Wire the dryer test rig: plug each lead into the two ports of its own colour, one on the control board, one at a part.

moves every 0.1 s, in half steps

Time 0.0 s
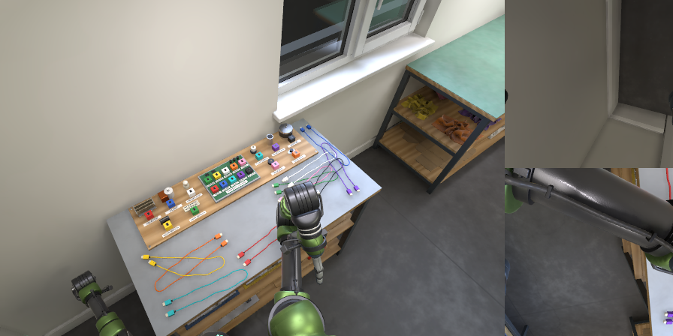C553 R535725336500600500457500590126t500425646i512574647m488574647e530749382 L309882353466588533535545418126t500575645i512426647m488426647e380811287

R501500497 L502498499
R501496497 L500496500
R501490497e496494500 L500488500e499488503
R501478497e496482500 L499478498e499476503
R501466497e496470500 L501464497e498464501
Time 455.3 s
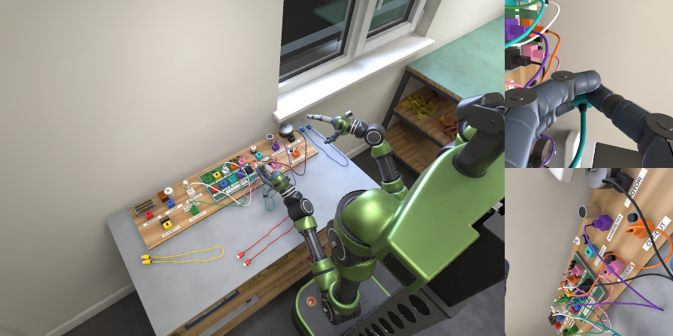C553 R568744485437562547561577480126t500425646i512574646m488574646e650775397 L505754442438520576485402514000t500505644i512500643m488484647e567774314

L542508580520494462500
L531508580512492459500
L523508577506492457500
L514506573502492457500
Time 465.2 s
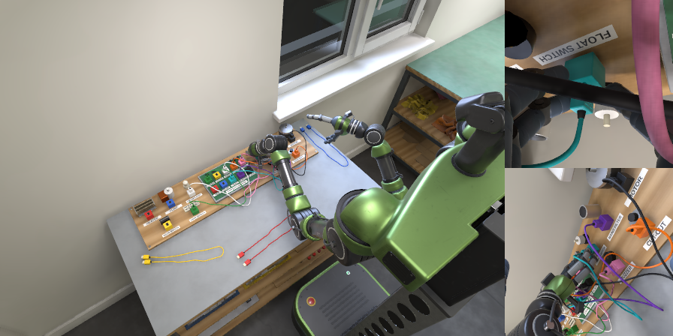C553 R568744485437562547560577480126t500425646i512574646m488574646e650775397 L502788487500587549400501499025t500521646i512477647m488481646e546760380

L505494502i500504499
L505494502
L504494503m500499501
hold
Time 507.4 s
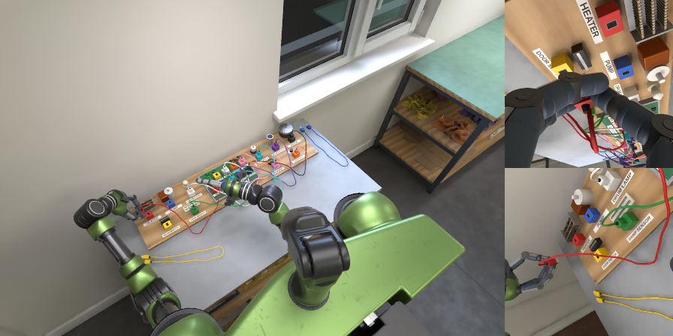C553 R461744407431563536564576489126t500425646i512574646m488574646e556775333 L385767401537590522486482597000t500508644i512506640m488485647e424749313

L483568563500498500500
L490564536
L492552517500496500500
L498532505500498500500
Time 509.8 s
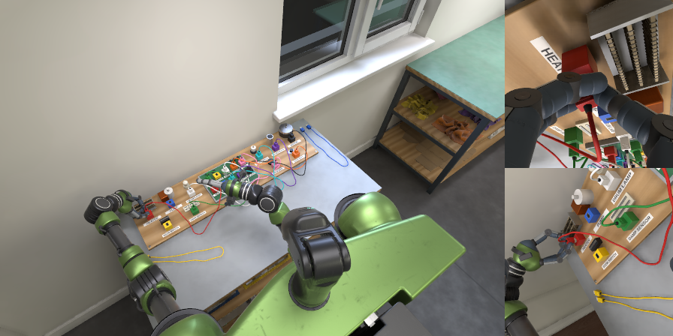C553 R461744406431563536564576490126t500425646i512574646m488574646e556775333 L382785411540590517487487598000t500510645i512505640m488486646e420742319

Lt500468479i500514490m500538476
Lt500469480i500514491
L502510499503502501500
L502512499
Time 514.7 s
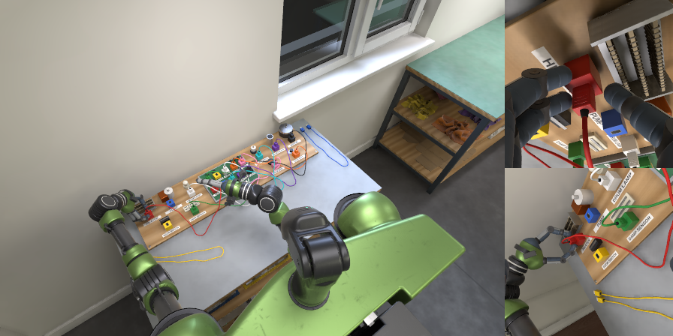C553 R461744407431563536564576490126t500425646i512574646m488574646e556775333 L382787410533594513491489599025t500521645i512479647m488480647e422743320

L503494496
L503494496
L503494496
hold
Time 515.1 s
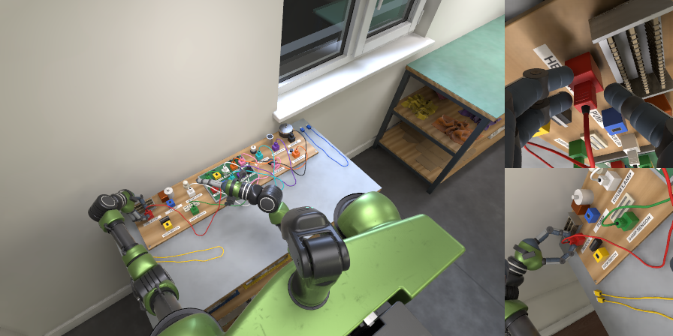C553 R461744407431563536564576490126t500425646i512574646m488574646e556775333 L383787410533594513491489599024t500521645i512479647m488480647e422743320

hold
hold
L501490497
L498482496
L496468495
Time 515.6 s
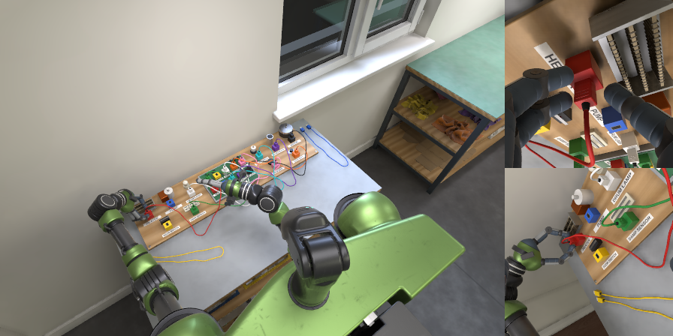C553 R461744407431563536564576489126t500425646i512574646m488574646e556775333 L382786410533594514491489599024t500521645i512479647m488480647e422743320

L493458494501500502500
L497458493501502511500
L501464488500506524500
L509468476500510542500
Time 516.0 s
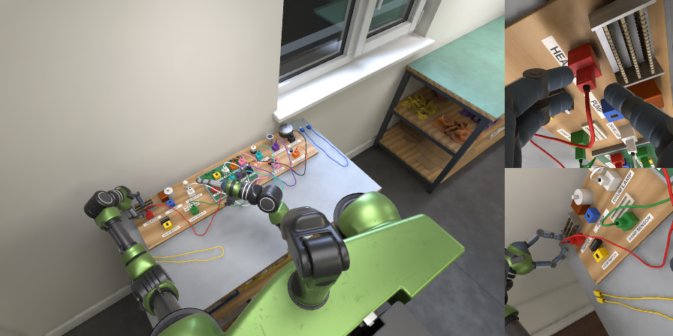C553 R461744407431563536564576490126t500425646i512574646m488574646e556775333 L381779409528595513493488599024t500521645i512479647m488480647e423744319

L515464462498514556500
L524462442496516566500
L528464427495516569500
L531468415493516570500
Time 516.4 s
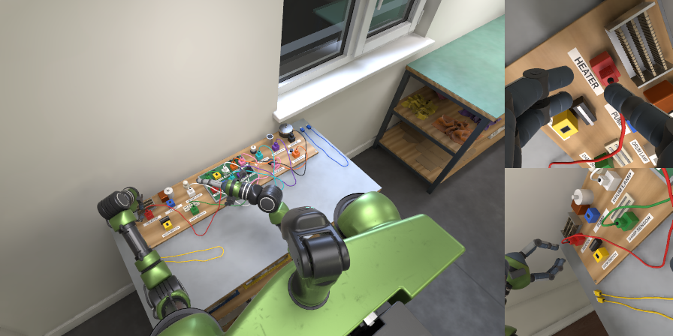C553 R461744407431563536564576489126t500425646i512574646m488574646e556775333 L383774401494599511506489599024t500521645i512479647m488480647e434755313

L532474408493516570500
L531484406493516570500
L533496405493516570500
L533510405490516569500
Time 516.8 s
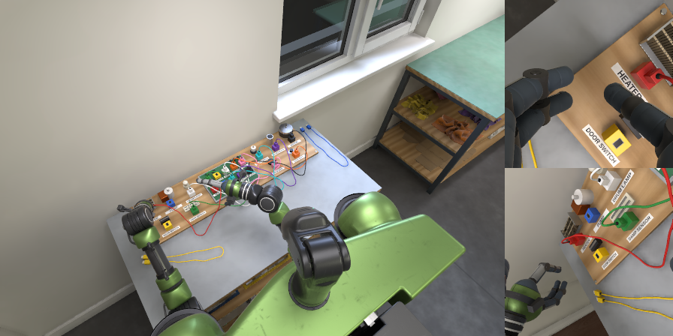C553 R461744407431563536564576490126t500425646i512574646m488574646e556775333 L388770386456589511518497598024t500521645i512479647m488480647e448767300

L533522405490516569500
L530532409490518569500
L526536419490518569500
L517536441491516560500
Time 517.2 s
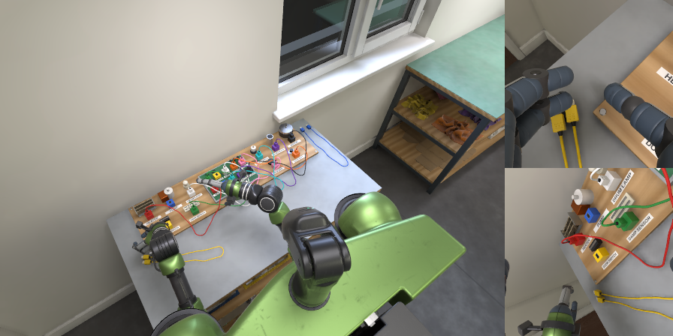C553 R461744407431563536564576490126t500425646i512574646m488574646e556775333 L392775370425565513526511596024t500521645i512479647m488480647e463775277

L510532464493512550500
L505526482493510537500
L504520489493508528500
hold
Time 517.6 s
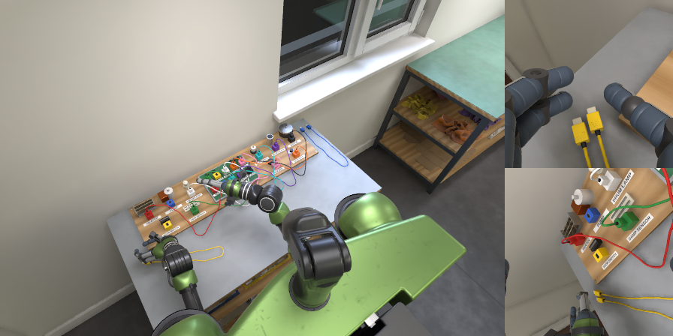C553 R461745407431563536564576489126t500425646i512574646m488574646e556775333 L393779366412545516528522593024t500521645i512479647m488480647e469775265

L501504497
hold
L502500499501500502500
L502500499
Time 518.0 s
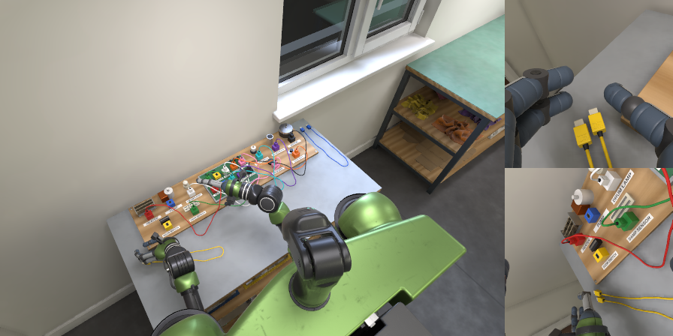C553 R461744407431563536564576490126t500425646i512574646m488574646e556775333 L393780366411543516529524593024t500521645i512479647m488480647e470775264

hold
hold
L505514496511500499500
L506532495522500499500
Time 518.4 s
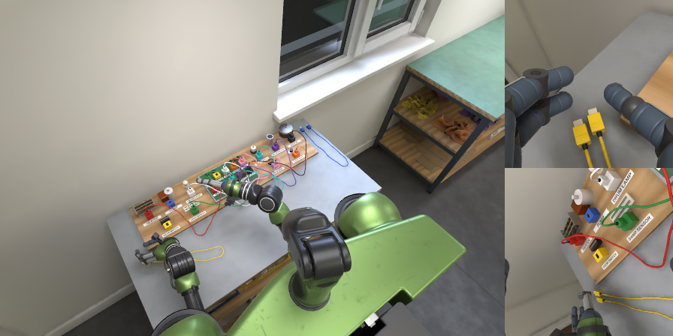C553 R461744407431563536564576489126t500425646i512574646m488574646e556775333 L393780366411542517528523593024t500521645i512479647m488480647e470775263

L510546493530500499500
L511548495530500499500
L509546496522500500500
L505544497
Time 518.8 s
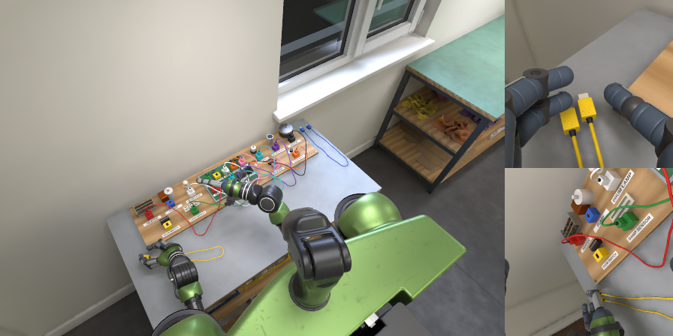C553 R461744406431563536564576490126t500425646i512574646m488574646e556775333 L394788365411539523528508596024t500521645i512479647m488480647e473775257

L502534499
L502526499
L501514497
L501506493
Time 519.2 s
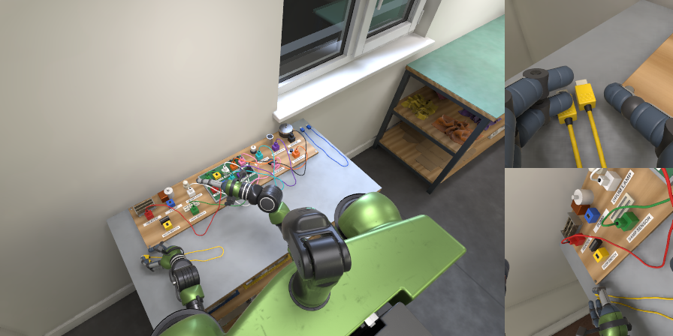C553 R461744407431563536564576489126t500425646i512574646m488574646e556775333 L394793365411539524528506596024t500521645i512479647m488480647e473775256

L500502487
L499502478
L495502471
L495502467
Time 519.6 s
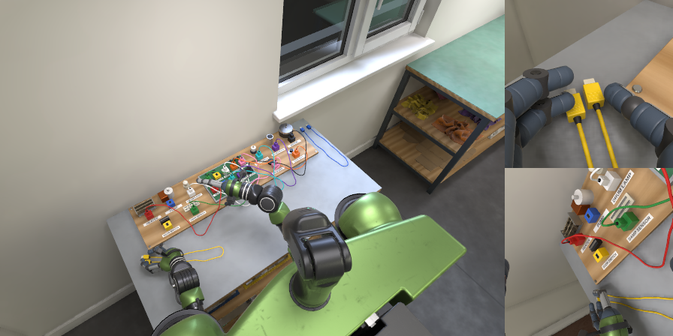C553 R461744407431563536564576489126t500425646i512574646m488574646e556775333 L394793363411538524529506596023t500521645i512479647m488482646e475774254

L495502465
L494500469m500498500
L496496478m500499500
L499496485
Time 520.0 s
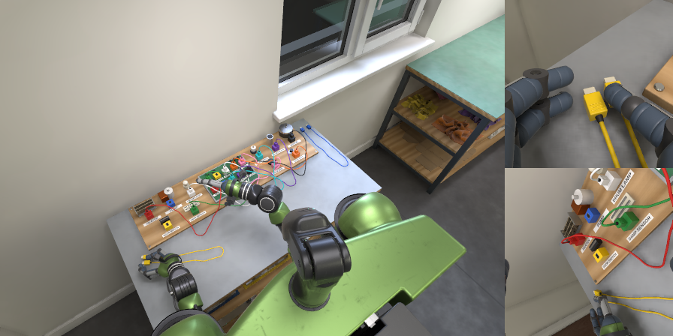C553 R461744407431563536564576489126t500425646i512574646m488574646e556775333 L393793358411539524528506596024t500521645i512479647m488480646e477774250

L501490493
L500484500498500501500
L499484516489500501500
L497486535480500500500
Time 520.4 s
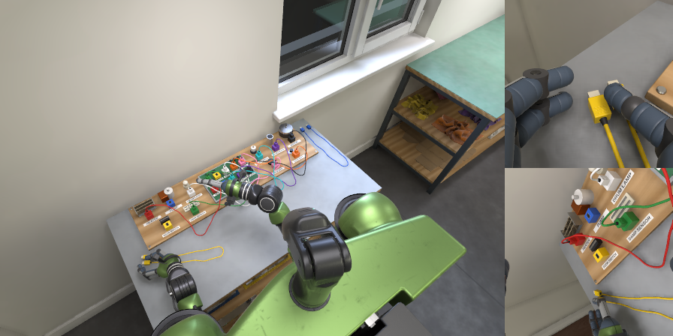C553 R461744407431563536564576490126t500425646i512574646m488574646e556775333 L393792357411539523528507596024t500521645i512479647m488480646e477774251

L495488546471500500500
L496490548471500498500
L498490534478500500500
hold
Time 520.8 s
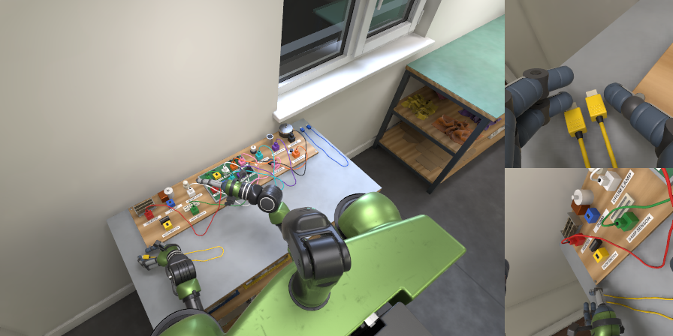C553 R461745407431563536564576489126t500425646i512574646m488574646e556775333 L392790365411542517528522593024t500521645i512479647m488480646e471775261

hold
hold
hold
hold
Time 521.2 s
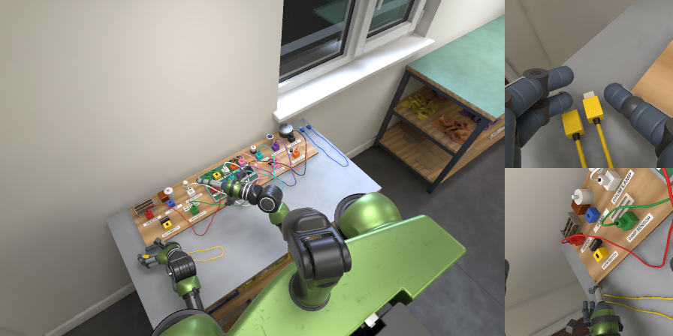C553 R461744406431563536564576490126t500425646i512574646m488574646e556775333 L392790365411543516528524593024t500521645i512479647m488480646e471775262

L505504497511500499500
L510508498522500500500
L515512495530500499500
L515510495531502501500
